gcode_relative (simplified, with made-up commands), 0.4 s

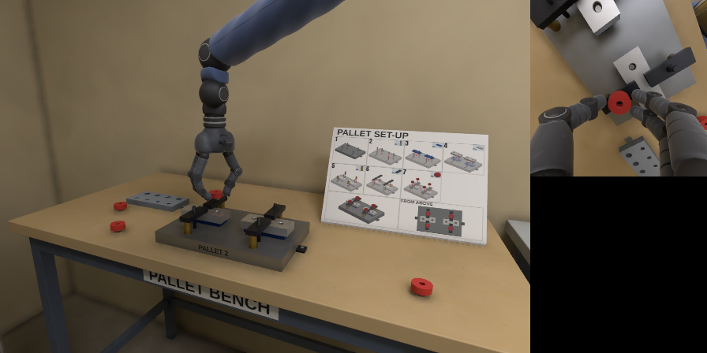R 661 -320 962, -1 0 -100, -59 80 1, 40, tips 0 -32 177, 15 31 178, -15 30 178. Base. Camera -187 -543 1239, 96 10 -26, 10 -99 1

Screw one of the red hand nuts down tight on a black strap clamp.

G91 G1 X0.4 Y2.1 Z0.1 A0.1 B-0.2 C41.9 S40.2
